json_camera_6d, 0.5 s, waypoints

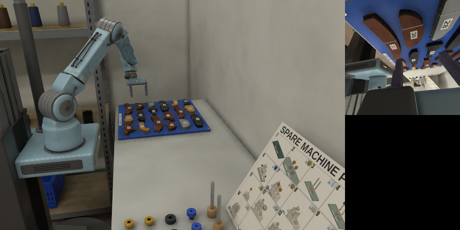R -218 -113 1627, 10 99 -6, 99 -9 14, 69. Base. Camera 1367, -3 -93 -37
{"arm": {"position": [-0.218, -0.113, 1.627], "rotation": [-0.133, 0.069, 0.989, 0.986, -0.090, 0.139], "gripper": 0.069}, "base": [0.000, 0.000, 0.000]}

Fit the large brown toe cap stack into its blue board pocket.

{"arm": {"position": [-0.243, -0.149, 1.564], "rotation": [-0.133, 0.072, 0.989, 0.986, -0.087, 0.139], "gripper": 0.072}, "base": [0.000, 0.000, 0.000]}
